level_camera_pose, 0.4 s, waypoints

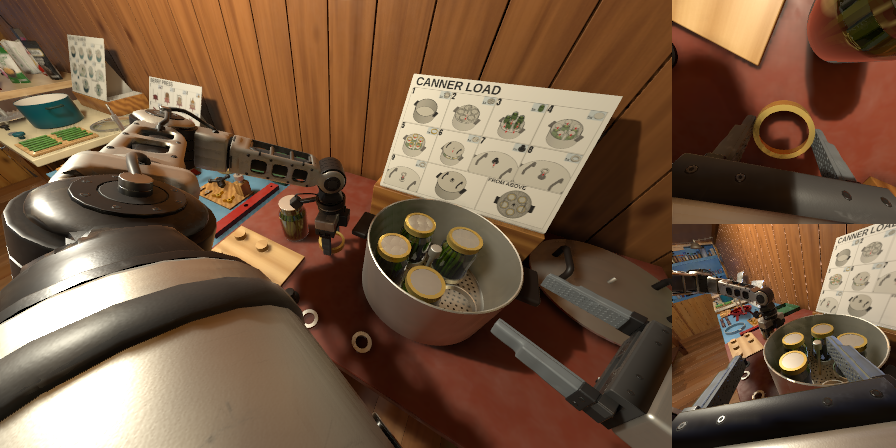R 240 264 123, -51 17 84, 85 0 52, 105. L -12 471 414, 0 100 0, 27 0 96, 72. Base. Head 49 45. Camera 519, 0 70 71, 100 0 0
R560566281449517584585500552105 L497618353500600500527500596072 B500500500 E500500

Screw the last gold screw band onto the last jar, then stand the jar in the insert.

L495603355500600500486500599062
